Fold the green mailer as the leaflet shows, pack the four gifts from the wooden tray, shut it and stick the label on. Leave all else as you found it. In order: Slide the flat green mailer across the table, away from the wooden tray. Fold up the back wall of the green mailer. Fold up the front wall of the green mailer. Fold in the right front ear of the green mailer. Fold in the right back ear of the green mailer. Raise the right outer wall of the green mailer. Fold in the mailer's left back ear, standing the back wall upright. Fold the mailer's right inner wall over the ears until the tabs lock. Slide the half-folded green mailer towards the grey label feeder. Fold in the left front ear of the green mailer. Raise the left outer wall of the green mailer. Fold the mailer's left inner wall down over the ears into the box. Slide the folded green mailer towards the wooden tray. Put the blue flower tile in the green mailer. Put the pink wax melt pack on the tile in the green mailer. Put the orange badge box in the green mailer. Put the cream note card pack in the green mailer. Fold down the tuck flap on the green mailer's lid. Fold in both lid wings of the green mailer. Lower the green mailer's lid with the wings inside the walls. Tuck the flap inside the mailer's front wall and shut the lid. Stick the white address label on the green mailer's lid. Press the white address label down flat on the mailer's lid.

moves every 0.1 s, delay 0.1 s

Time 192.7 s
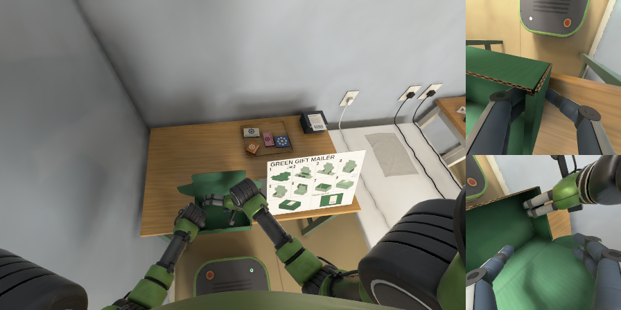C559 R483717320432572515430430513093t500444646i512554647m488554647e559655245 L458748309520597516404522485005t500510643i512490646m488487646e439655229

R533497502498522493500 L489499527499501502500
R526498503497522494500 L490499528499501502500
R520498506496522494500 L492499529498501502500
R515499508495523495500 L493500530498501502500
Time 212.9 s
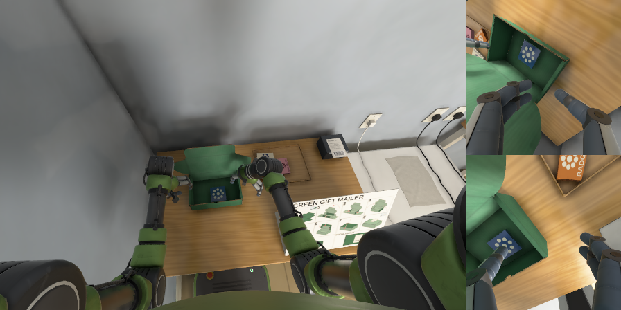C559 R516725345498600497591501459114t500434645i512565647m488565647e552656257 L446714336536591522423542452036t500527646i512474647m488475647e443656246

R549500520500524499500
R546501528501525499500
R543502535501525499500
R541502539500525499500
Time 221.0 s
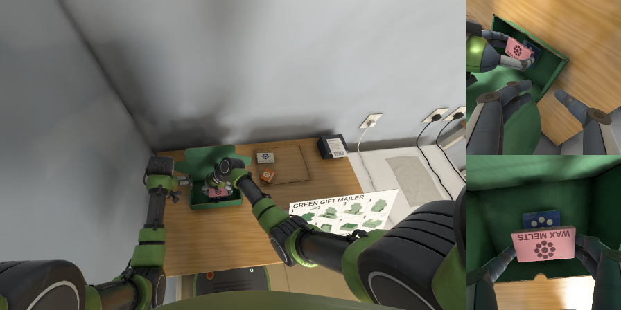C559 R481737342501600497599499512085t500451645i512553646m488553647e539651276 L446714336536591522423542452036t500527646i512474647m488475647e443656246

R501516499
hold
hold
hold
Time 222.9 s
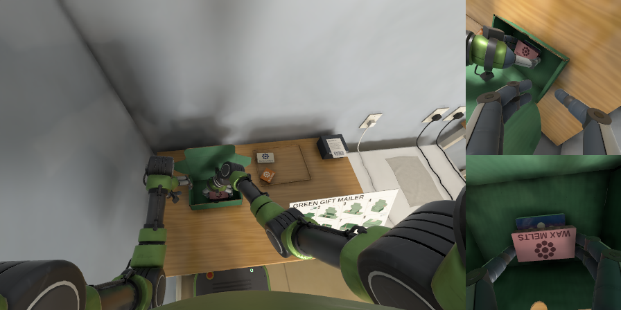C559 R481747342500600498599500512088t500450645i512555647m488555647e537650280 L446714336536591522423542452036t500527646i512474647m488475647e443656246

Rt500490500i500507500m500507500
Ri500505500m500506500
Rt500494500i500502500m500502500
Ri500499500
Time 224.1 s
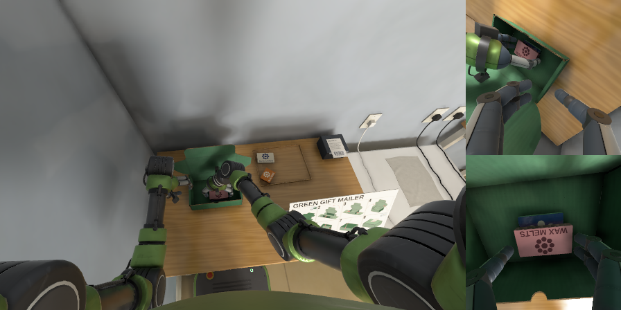C559 R481742342500600498599500512094t500445645i512555647m488555647e539651277 L446714336536591522423542452036t500527646i512474647m488475647e443656246

R525456499500504500500t500505500i500496500m500496500
R542471502500507500500t500504499i500497499
R556485503499510500500t500502500i500496500m500496500
R562493504499511500500
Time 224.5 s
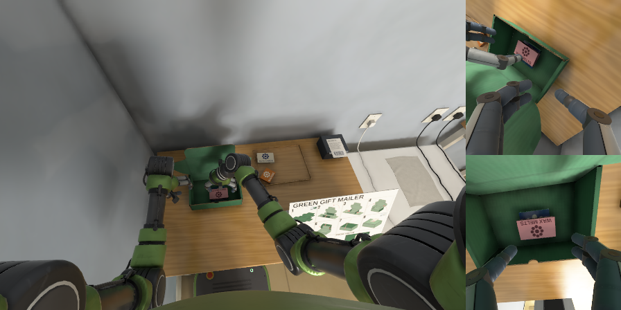C559 R488727342500600498600500509086t500449645i512552647m488553647e544654270 L446714336536591522423542452036t500527646i512474647m488475647e443656246

R565497503500511499500i500497500m500496499
R565498503500511499500t500504500i500498500m500499500
R564498504500511499500t500508500i500495500m500496500
R563498506500512499500t500499500i500499500m500499500
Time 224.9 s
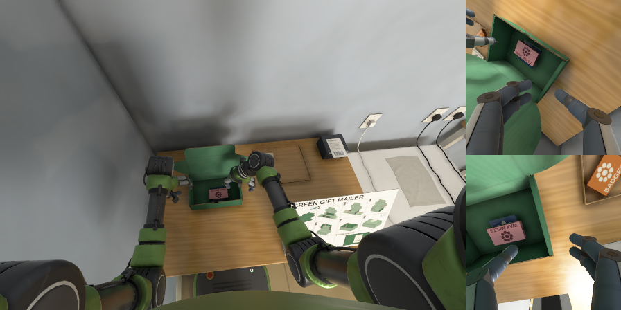C559 R509725344499600498600501496080t500451645i512548647m488549647e550655262 L446714336536591522423542452036t500527646i512474647m488475647e443656246

R561500514499514499500t500497500
R556501524499516500500i500502500
R548503538498518500500
R539505547498520500500
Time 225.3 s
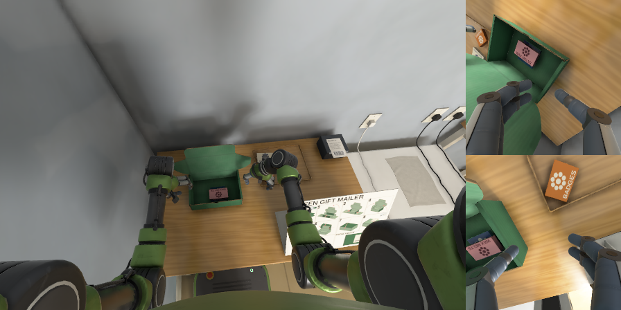C559 R527725347499600497598500482078t500452645i512547647m488547647e552655262 L446714337536591522423542452036t500527646i512474647m488475647e443656246

R533509551497521500500
R527515548497521500500
R519527535498518500500
R510536520500513500500
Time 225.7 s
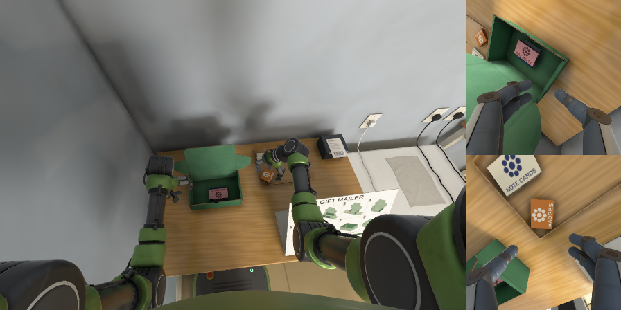C559 R541728365497600493591500458080t500451645i512548647m488548647e554652277 L446714336536591522423542452036t500527646i512474647m488475647e443656246

R504530506
R501517500501503500500
hold
hold
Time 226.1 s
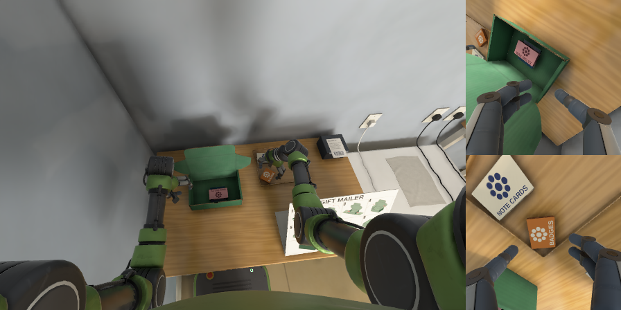C559 R544738370496600493585500447080t500451645i512548647m488548647e555650284 L446714336535591522423542452036t500527646i512474647m488475647e443656245

R500499499
hold
hold
R502509503502500498500t500504500i500496500m500496500
R503519506504499497500t500505500i500495500m500495500
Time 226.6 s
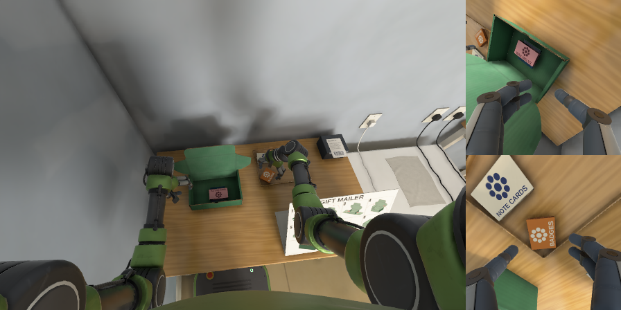C559 R544738370496600493585500447080t500451645i512548647m488548647e555650284 L446714336536591522423542452036t500527646i512474647m488475647e443656246

R503525506t500505500m500495500
R502524504t500505500i500495500m500495500
R501520502t500505500i500495500m500495500
R501516500t500505500i500495500m500495500
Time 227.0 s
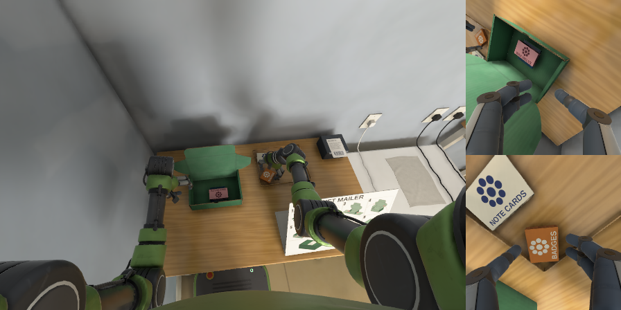C559 R545747372498600497585500448068t500457645i512542647m488542647e556648289 L446714336535591522423542452036t500527646i512474647m488475647e443656246

R500510499t500505500i500495500m500495500
Rt500505500i500495500m500495500
Rt500505500i500495500m500495500
Rt500505500i500495500m500495500
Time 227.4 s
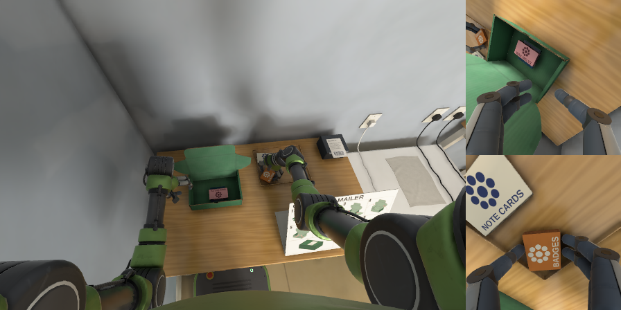C559 R545750372498600497585500448057t500463645i512537647m488536647e556647292 L446714336535591522423542452036t500527646i512474647m488475647e443656246

Rt500505500i500495500m500495500
Rt500499500i500495500m500499500
Rt500503499i500498499m500498499
Rt500508499i500495499m500495499
Rt500513498i500493499m500492499
Rt500512498i500492499m500492499
Rt500511498i500491499m500490499
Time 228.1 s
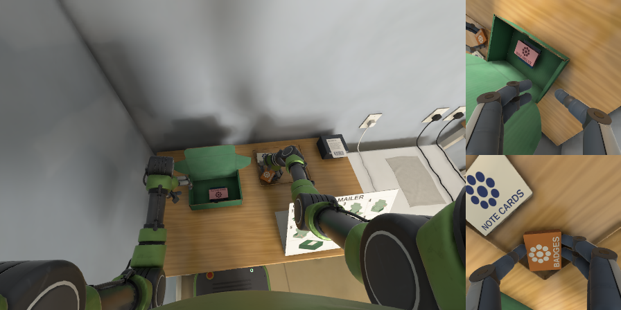C559 R545750372498600497585500448051t500466645i512534647m488534646e556647292 L446714336535591522423542452036t500527646i512474647m488475647e443656246

Ri500490498
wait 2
R500483498
R500466496500498500500
R501450493500496500500
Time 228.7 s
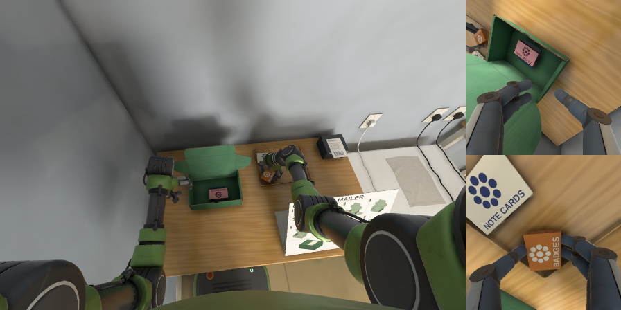C559 R545748372498600497585500448050t500467645i512533646m488533647e556647291 L446714336535591522423542452036t500527646i512474647m488475647e443656245

R499443487500493500500
R493448474500489500500
R484458461500484500500
R475473450500480500500
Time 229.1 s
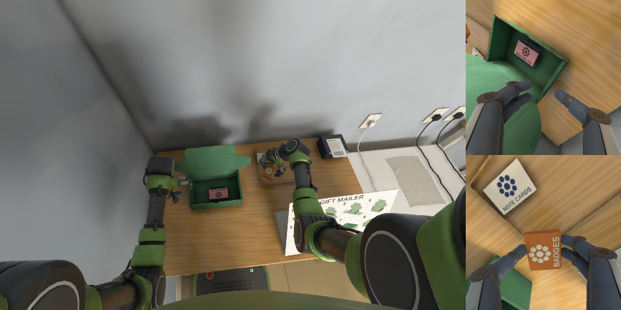C559 R544730367499600497590500456050t500467645i512533646m488533647e555652279 L446714336536591522423542452036t500527646i512474647m488475647e443656246

R468485445500479500500
R457493449500479500500
R448497459501481500500
R439499473501483500500
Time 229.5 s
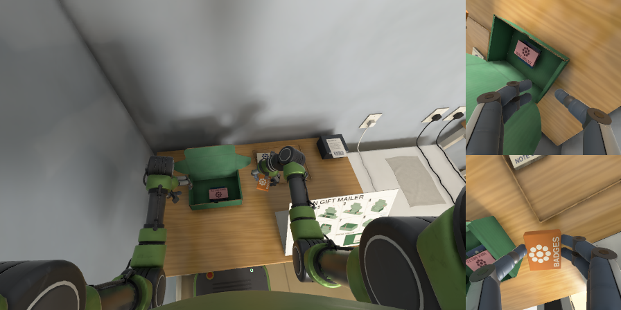C559 R532725350500600498598500479050t500467645i512533646m488533647e553655264 L446714336536591522423542452036t500527646i512474647m488475647e443656246

R434500485501486500500
R431500492501488501500
R430501495501488501500
R430501495501488501500
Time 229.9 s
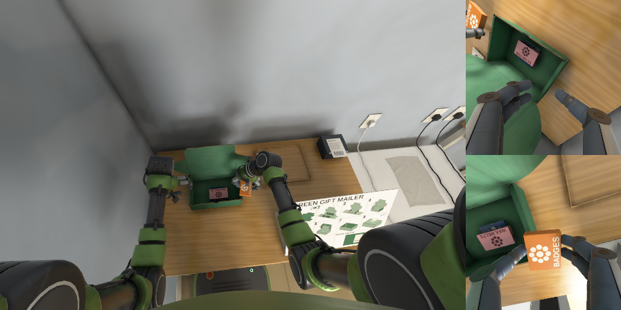C559 R511725345501600499600499495050t500467645i512533646m488533647e551655262 L446714337535591522423542452036t500527646i512474647m488475647e443656246

R431502495501489501500
R436509496501490501500
R445519497501491501500
R463533500
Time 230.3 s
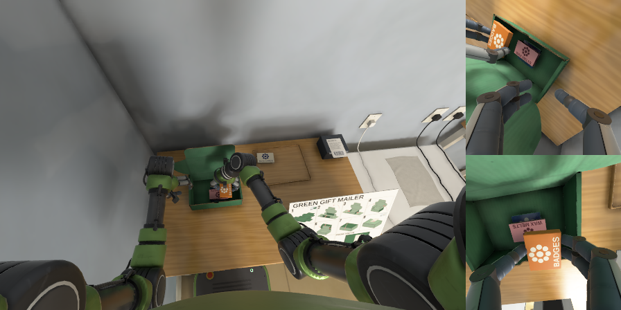C559 R488727343500600500600499508050t500467645i512533646m488533647e545654268 L446714336535591522423542452036t500527646i512474647m488475647e443656246

R481543501
R494541501
R500531500
R501517500
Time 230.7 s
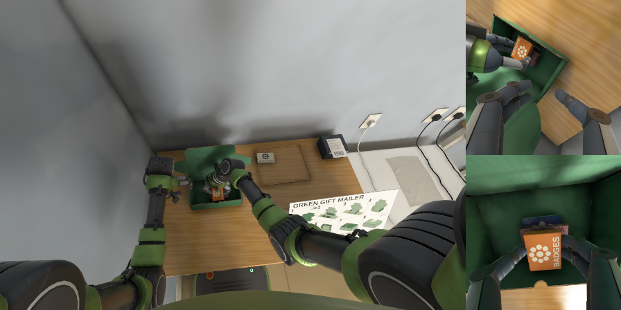C559 R481740344500600500599500512050t500467645i512533646m488533647e539652276 L446714336536591522423542452036t500527646i512474647m488475647e443656246

R501507500
hold
hold
hold
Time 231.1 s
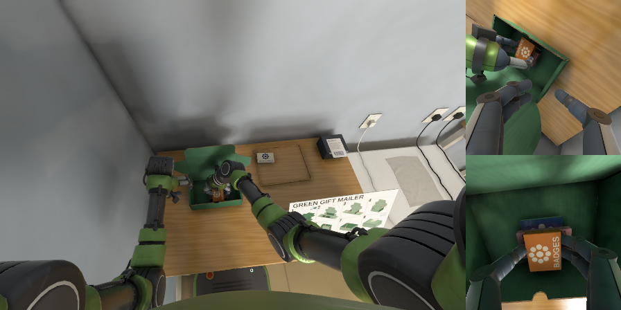C559 R481743344500600501599500512050t500467645i512533646m488533647e538651278 L446714336536591522423542452036t500527646i512474647m488475647e443656246

Rt500506499i500496499m500495499
Rt500501500i500499500m500499500
Rt500498500i500502500m500502500
Rt500497500i500503500m500503500
Rt500497500i500504500m500504500
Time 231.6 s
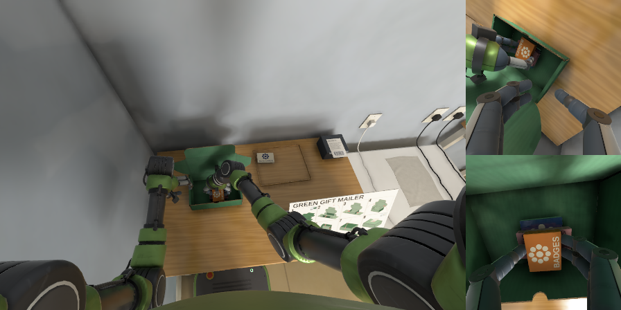C559 R481743344500600501599500512052t500465645i512535647m488534647e538651278 L446714336536591522423542452036t500527646i512474647m488475647e443656246

Rt500493500i500507500m500507500
Ri500505500
Rm500504500
hold
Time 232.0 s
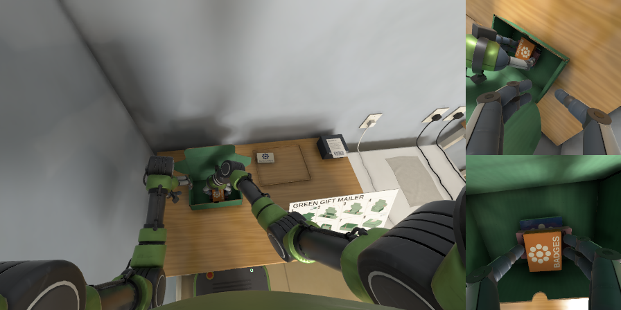C559 R481743344500600501599500512064t500459645i512540647m488540647e538651278 L446714336536591522423542452036t500527646i512474647m488475647e443656246

hold
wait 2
R501479496t500492500i500509500m500508500
R503459494t500489500i500511500m500511500
R514448494500504500500i500510500m500510500
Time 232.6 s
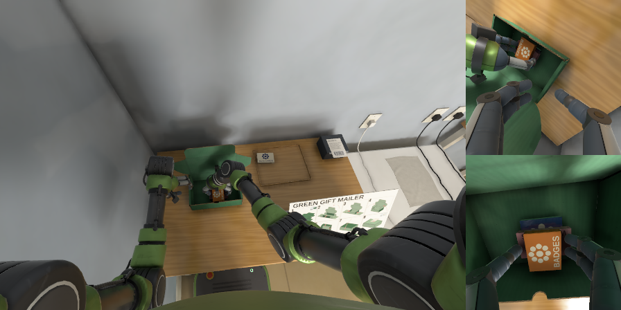C559 R481742344500600500599500512069t500456645i512542647m488542647e539651277 L446714336536591522423542452036t500527646i512474647m488475647e443656246

R528453496500509500500
R545468499499515500500
R558483502499519500500
R567493504498522500500
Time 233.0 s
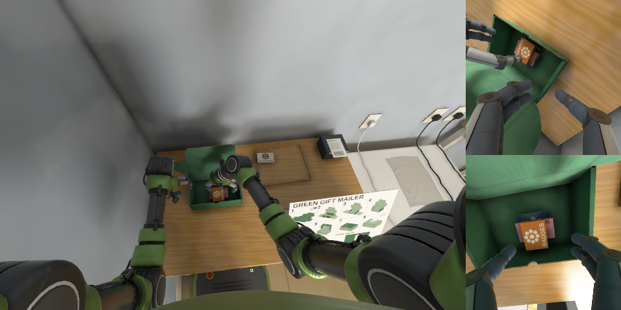C559 R488727343499600501600501504088t500447645i512552647m488552647e545654268 L446714336536591522423542452036t500527646i512474647m488475647e443656246

R569497505499523500500
R570498505499523500500
R568498506499523499500
R563498510499524499500
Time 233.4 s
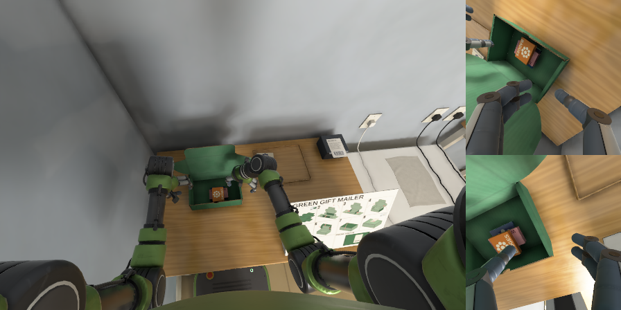C559 R511725345499600499598501478088t500447645i512552647m488552647e551655259 L446714336536591522423542452036t500527646i512474647m488475647e443656246

R555498517499524499500
R543498528499524500500
R532498537499524500500
R523498545500525500500
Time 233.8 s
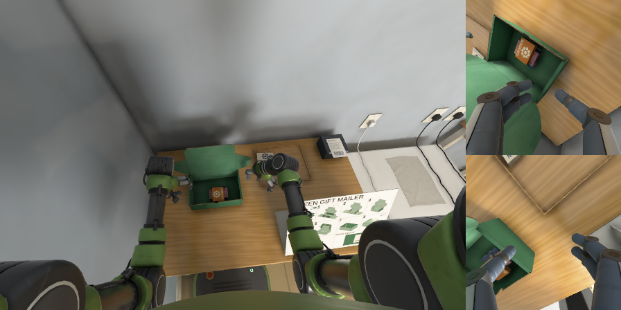C559 R530725350498600498588501452088t500447645i512552647m488552647e552656258 L446714337536591522423542452036t500527646i512474647m488475647e443656246

R517498548500525500500
R514497550500524500500
R513496551500524500500
R513496551500524500500
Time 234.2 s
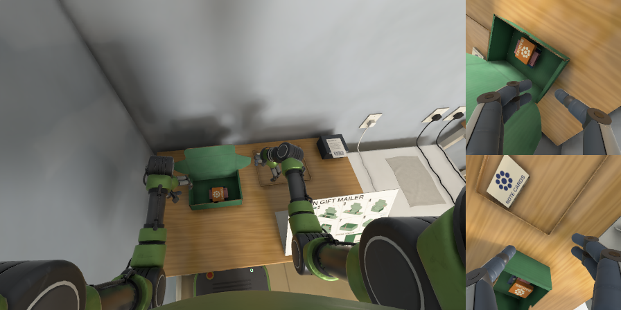C559 R537724366497600497570500429088t500447645i512552647m488552647e553654269 L446714336536591522423542452036t500527646i512474647m488475647e443656246

R513497550500524500500
R511500548500524500500
R507504545501524500500
R502512540501524500500
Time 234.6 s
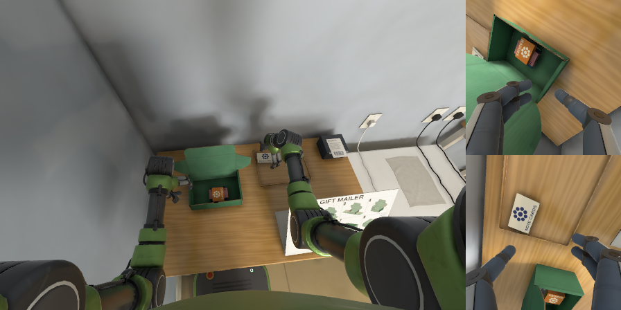C559 R541724383496600497548500412088t500447645i512552647m488552647e553650284 L446714336535591522423542452036t500527646i512474647m488475647e443656246

R497517533501523499500
R496514521501516499500
hold
R498502502501503500500
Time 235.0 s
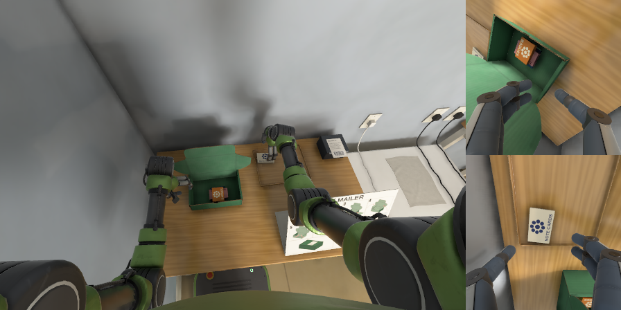C559 R541728395496600499523500403088t500447645i512552647m488552647e551644297 L446714336535591522423542452036t500527646i512474647m488475647e443656245

hold
hold
hold
R500502499 L500502499
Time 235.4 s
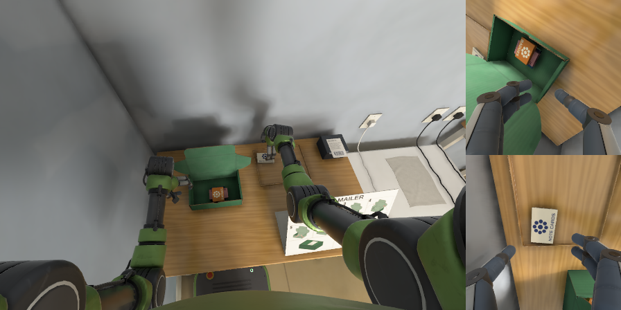C559 R541729396496600500521500402088t500447645i512552647m488552647e551644298 L446714336536591522423542452036t500527646i512474647m488475647e443656246

R500508499e500508502 L500509499e500509501
R500516499e500517501 L500517499e500518501
R500522498e500525501 L500523499e500525501
R500522499e500525501 L500522499e500525501
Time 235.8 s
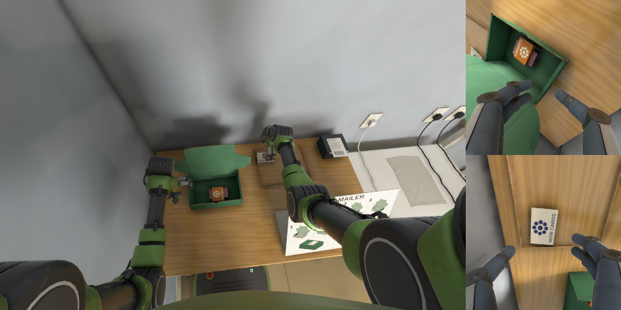C559 R541730396496600499521500402088t500447645i512552647m488552647e551644298 L446715336536591522423542452036t500527646i512474647m488475647e443656245

R500517499e500518501 L500517499e500519501
hold
hold
L500500499
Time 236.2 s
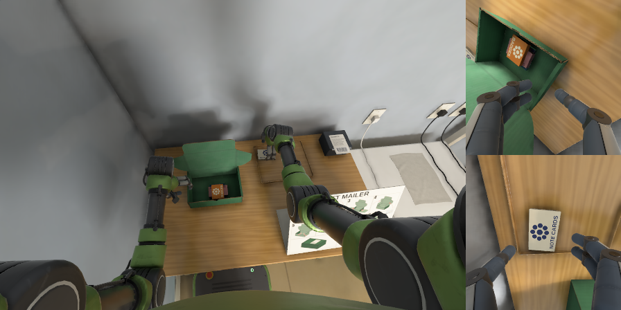C559 R541729396496600499521500402088t500447645i512552647m488552647e551644297 L446714336536591522423542452036t500527646i512474647m488475647e443656245

hold
hold
R501510498500504500500t500504500i500497500m500497500
R502520497499507500500t500505500i500495500m500496500
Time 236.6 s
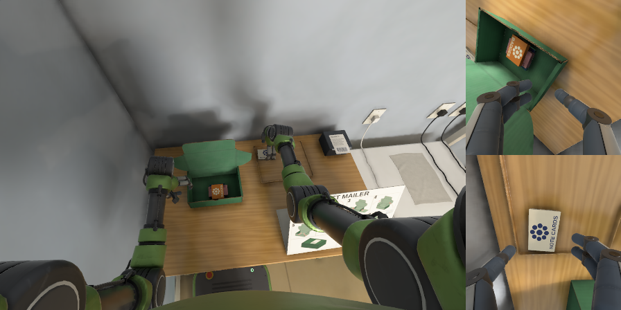C559 R541729396496600500521500402088t500447645i512552647m488552647e551644298 L446714336536591522423542452036t500527646i512474647m488475647e443656246

R502526497499507500500t500505500m500496500
R501524499t500505500i500495500m500495500
R500520499t500505500i500495500m500495500
R500516499t500505500i500495500m500495500
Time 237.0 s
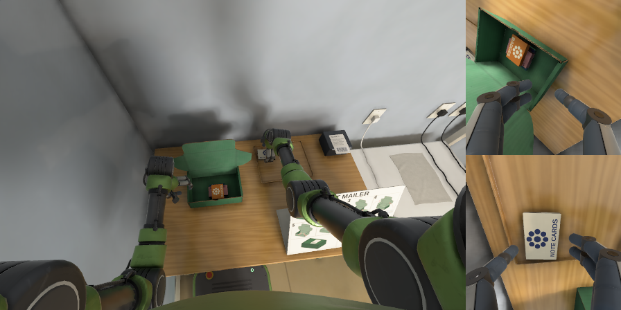C559 R541737396496600499514499401079t500452645i512547647m488548647e550642302 L446714336535591522423542452036t500527646i512474647m488475647e443656246

R500510499t500505500i500495500m500495500
R500504499t500505500i500495500m500495500
Rt500505500i500495500m500495500
Rt500505500i500495500m500495500
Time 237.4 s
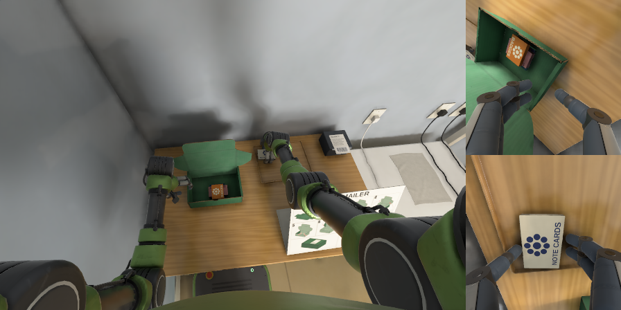C559 R541741396496600499514499401068t500458645i512543647m488542647e550639306 L446714336536591522423542452036t500527646i512474647m488475647e443656245

Rt500505500i500495500m500495500
Rt500505500i500495500m500495500
Rt500505500i500495500m500495500
Rt500499500m500499500
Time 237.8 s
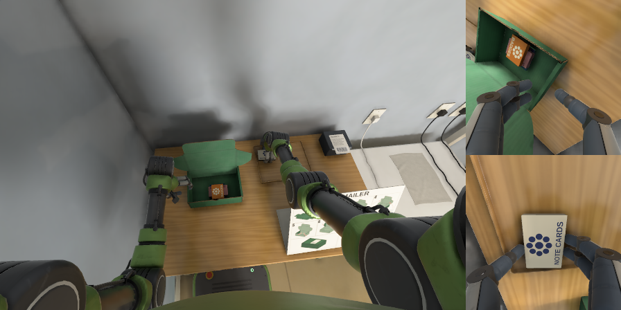C559 R541741396496600499514499401059t500462645i512540646m488538647e550639306 L446714336536591522423542452036t500527646i512474647m488475647e443656246

Rt500504500i500497500m500497500
Rt500508499i500494500m500494499
Rt500513497i500492499m500491498
hold
Rt500512498i500490499m500490499
hold
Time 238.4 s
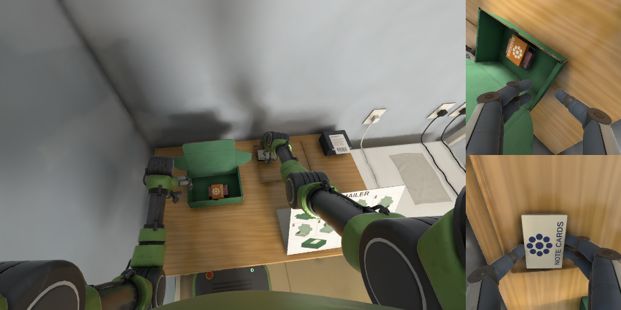C559 R541741396496600499514499401056t500465645i512538646m488536647e550639306 L446714336536591522423542452036t500527646i512474647m488475647e443656246

R500497498e500497500 L500497499
R500490498e500491500 L500490499e500491501
R500481499e500482500 L500482499e500482501
R500475499e500475501 L500476499e500476501
R500474499e500473503 L500476499e500475501
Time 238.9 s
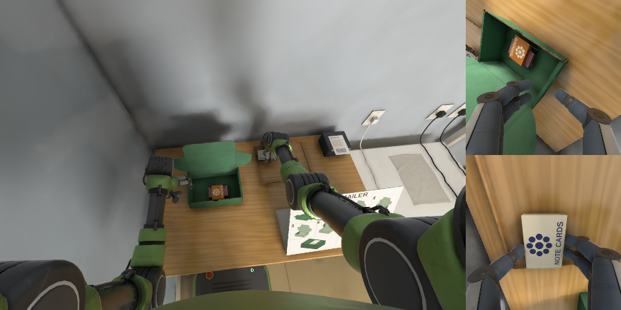C559 R541741396496600499514499401056t500465645i512538646m488536647e550640305 L446714336536591522423542452036t500527646i512474647m488475647e443657245

R500480499e500478503 L500481499e500480501
hold
hold
hold
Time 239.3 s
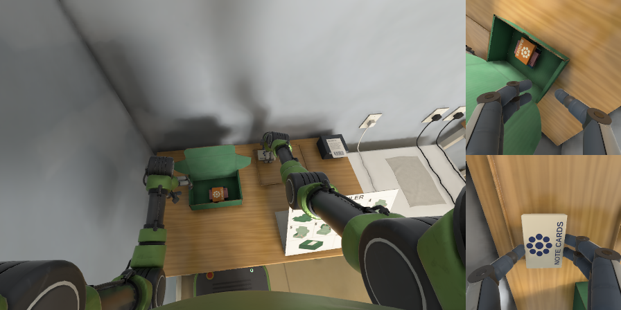C559 R541741396496600499514500401056t500465645i512538646m488536647e550639306 L446714336535591522423542452036t500527646i512474647m488475647e443656246

hold
hold
hold
R501486491500496500500
R502472483500491500500
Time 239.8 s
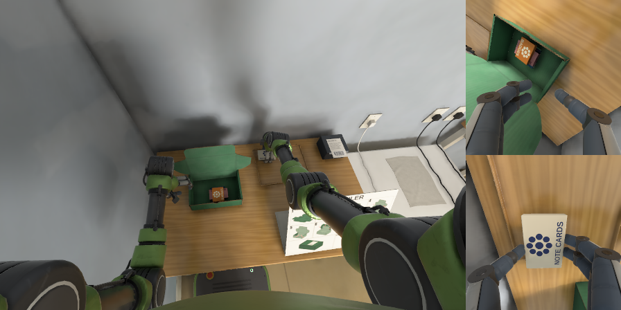C559 R541741396496600499514500401056t500465645i512538646m488536647e550639305 L446714336535591522423542452036t500527646i512474647m488475647e443656245

R502463474500485500500
R499462466501481500500
R496468459501478500500
R492479453500476500500
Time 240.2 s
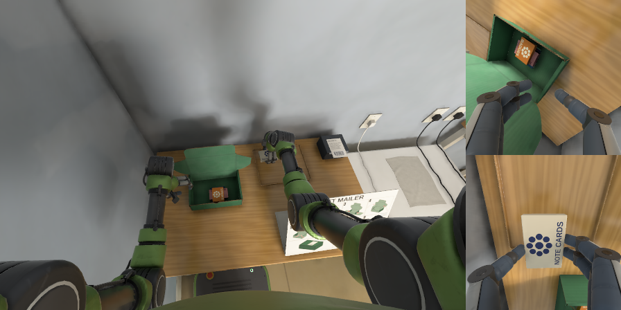C559 R542731389496600499527500404056t500465645i512538646m488536647e552647290 L446714336536591522423542452036t500527646i512474647m488475647e443656245

R490488449500475500500
R489495448500475500500
R488497447500476500500
R488498447500476500500
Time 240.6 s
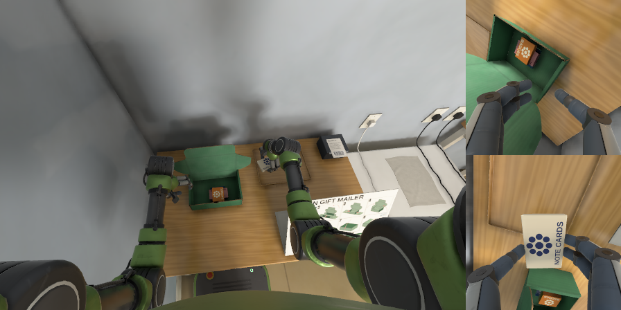C559 R539726373497600498553500415056t500465645i512538646m488536647e552653274 L446714336536591522423542452036t500527646i512474647m488475647e443656246

R487498448500476499500
R484498450500476499500
R479498456500476500500
R470499465500476500500
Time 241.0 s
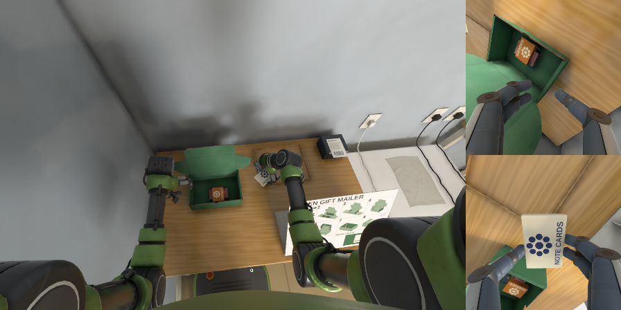C559 R535725356499600498575500433056t500465645i512538646m488536647e553655260 L446714336536591522423542452036t500527646i512474647m488475647e443656246

R460499474500476500500
R449500483500476500500
R442500490501476500500
R439501494501476500500
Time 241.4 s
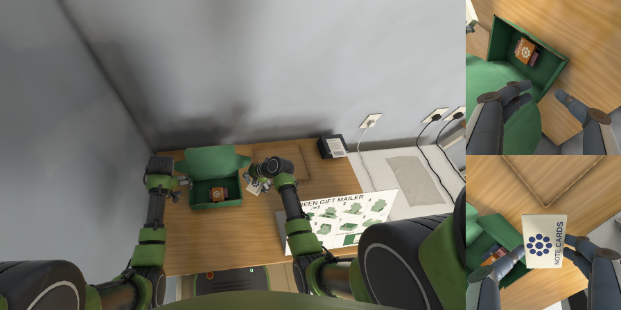C559 R522725346500600498590500457056t500465645i512538646m488536647e552656255 L446714337535591522423542452036t500527646i512474647m488475647e443656246

R438501494500476501500
R437500495500476501500
R437501495500476501500
R438504495501476500500
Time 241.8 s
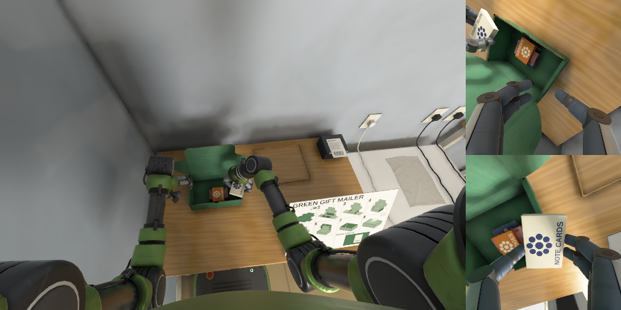C559 R502726344500600499599500484056t500465645i512538646m488536647e549655262 L446714336535591522423542452036t500527646i512474647m488475647e443656246

R445512496500479500500
R461527499500485501500
R478537501500492501500
R491535501
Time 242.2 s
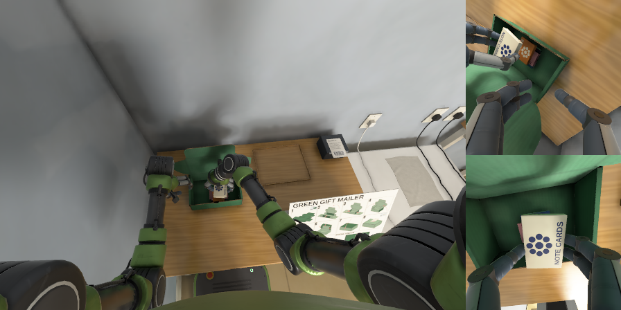C559 R483730343501600499600499509056t500465645i512538646m488536647e542653272 L446714336535591522423542452036t500527646i512474647m488475647e443656246

R498525500
R501513499
R501505499
hold
